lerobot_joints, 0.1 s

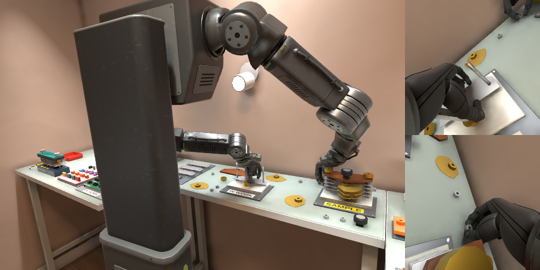R joints 23 45 -42 58 93 -36 -60, 504 -364 13, 0 0 -100, 80 60 0, 7, tips 13 29 104, 20 48 105, 5 49 105, -8 36 47, -19 35 43. L joints 23 -1 -73 74 -13 -64 73, 404 -125 25, 0 -7 -100, -99 13 0, 22, tips 13 -15 91, 14 -63 92, 5 -37 55, -9 -36 49, -18 -35 44. Torso joints 882. Base. Camera -497 -403 425, 85 48 -20, 47 -88 -8
{"right_j1.pos": 23.4, "right_j2.pos": 45.2, "right_j3.pos": -42.2, "right_j4.pos": 58.2, "right_j5.pos": 93.4, "right_j6.pos": -36.3, "right_j7.pos": -59.6, "right_grip.pos": 8, "right_thumb_x.pos": 12.9, "right_thumb_y.pos": 29.2, "right_thumb_z.pos": 103.9, "right_index_x.pos": 20.2, "right_index_y.pos": 48.4, "right_index_z.pos": 105.2, "right_middle_x.pos": 5.2, "right_middle_y.pos": 48.6, "right_middle_z.pos": 104.7, "right_ring_x.pos": -8.3, "right_ring_y.pos": 35.7, "right_ring_z.pos": 47.2, "right_little_x.pos": -18.5, "right_little_y.pos": 35.0, "right_little_z.pos": 42.8, "left_j1.pos": 22.6, "left_j2.pos": -1.2, "left_j3.pos": -72.9, "left_j4.pos": 74.4, "left_j5.pos": -12.8, "left_j6.pos": -64.5, "left_j7.pos": 72.9, "left_grip.pos": 28, "left_thumb_x.pos": 13.5, "left_thumb_y.pos": -14.9, "left_thumb_z.pos": 90.8, "left_index_x.pos": 14.1, "left_index_y.pos": -62.7, "left_index_z.pos": 91.5, "left_middle_x.pos": 5.1, "left_middle_y.pos": -37.2, "left_middle_z.pos": 55.2, "left_ring_x.pos": -8.9, "left_ring_y.pos": -35.6, "left_ring_z.pos": 48.7, "left_little_x.pos": -18.4, "left_little_y.pos": -34.6, "left_little_z.pos": 44.1, "t1.pos": 882.4, "forward.pos": 0.0, "left.pos": 0.0, "turn_left.pos": 0.0}

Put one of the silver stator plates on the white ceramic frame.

{"right_j1.pos": 23.4, "right_j2.pos": 45.2, "right_j3.pos": -42.2, "right_j4.pos": 58.1, "right_j5.pos": 93.4, "right_j6.pos": -36.3, "right_j7.pos": -59.7, "right_grip.pos": 0, "right_thumb_x.pos": 14.4, "right_thumb_y.pos": 39.1, "right_thumb_z.pos": 100.9, "right_index_x.pos": 19.1, "right_index_y.pos": 41.4, "right_index_z.pos": 102.5, "right_middle_x.pos": 4.9, "right_middle_y.pos": 45.7, "right_middle_z.pos": 103.1, "right_ring_x.pos": -8.4, "right_ring_y.pos": 35.5, "right_ring_z.pos": 47.4, "right_little_x.pos": -18.0, "right_little_y.pos": 34.3, "right_little_z.pos": 43.5, "left_j1.pos": 22.7, "left_j2.pos": -1.2, "left_j3.pos": -72.9, "left_j4.pos": 74.2, "left_j5.pos": -12.8, "left_j6.pos": -64.4, "left_j7.pos": 72.9, "left_grip.pos": 9, "left_thumb_x.pos": 14.3, "left_thumb_y.pos": -19.9, "left_thumb_z.pos": 89.8, "left_index_x.pos": 14.6, "left_index_y.pos": -57.6, "left_index_z.pos": 90.4, "left_middle_x.pos": 5.2, "left_middle_y.pos": -37.2, "left_middle_z.pos": 55.3, "left_ring_x.pos": -9.2, "left_ring_y.pos": -35.6, "left_ring_z.pos": 48.2, "left_little_x.pos": -18.1, "left_little_y.pos": -34.6, "left_little_z.pos": 44.1, "t1.pos": 882.4, "forward.pos": 0.0, "left.pos": 0.0, "turn_left.pos": 0.0}
